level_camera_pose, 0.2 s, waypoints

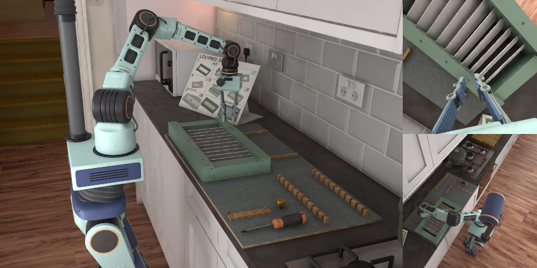R 118 593 1710, 1 100 0, -97 1 25, 25. Base. Camera 712, 0 36 93, 100 -1 0
R529648677501600500403501525025 B500500500

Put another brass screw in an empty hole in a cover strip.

R532648661500600499400500499025
